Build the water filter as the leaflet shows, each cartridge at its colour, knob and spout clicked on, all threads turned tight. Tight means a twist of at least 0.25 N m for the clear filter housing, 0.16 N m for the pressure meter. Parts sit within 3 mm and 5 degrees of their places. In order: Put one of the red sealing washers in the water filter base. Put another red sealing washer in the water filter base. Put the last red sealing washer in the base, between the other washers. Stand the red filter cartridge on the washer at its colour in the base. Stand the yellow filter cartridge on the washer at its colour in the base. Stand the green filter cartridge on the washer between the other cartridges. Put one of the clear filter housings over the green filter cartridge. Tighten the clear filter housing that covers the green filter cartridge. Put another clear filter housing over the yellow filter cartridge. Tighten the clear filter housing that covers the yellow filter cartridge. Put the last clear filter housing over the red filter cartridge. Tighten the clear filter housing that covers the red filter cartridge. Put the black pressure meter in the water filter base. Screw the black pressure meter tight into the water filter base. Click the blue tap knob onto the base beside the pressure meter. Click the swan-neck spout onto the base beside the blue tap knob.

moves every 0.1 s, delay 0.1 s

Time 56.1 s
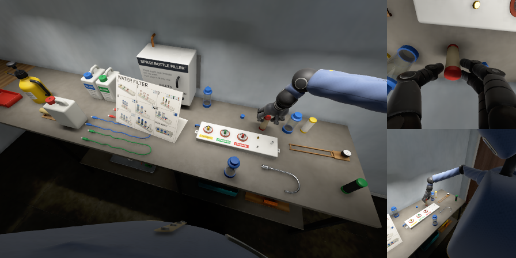C552 R609682406509593535403500525031t500472677i515527678m485527678e672564301

Rt500504498i500497499m500497499
Rt500507497i500495498m500496498
hold
Rt500507498i500494498m500495498
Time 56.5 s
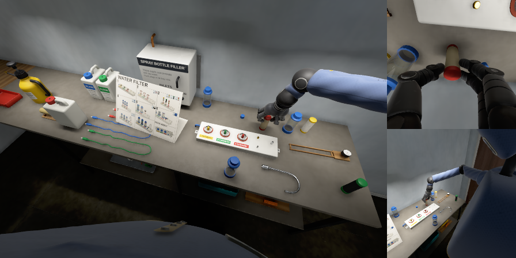C552 R610683406509593535403500525029t500474676i515526678m485525678e672564301

Rm500495499
hold
hold
hold
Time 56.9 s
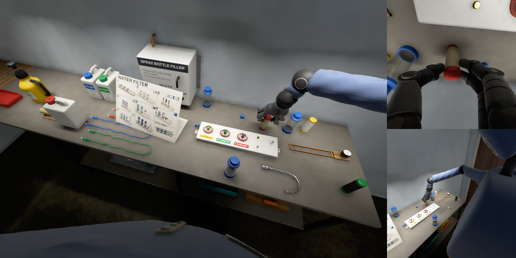C552 R609682406509593535403500525028t500474676i515525678m485525678e672564301

hold
R498497499
hold
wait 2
R498485499
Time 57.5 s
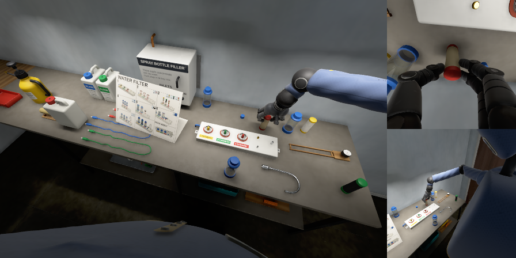C552 R609682406509593535403500525028t500474676i515525678m485525678e672564301

R496471497
R487463492500499500500
R477465485499497500500
R467473480499495500500e498488504
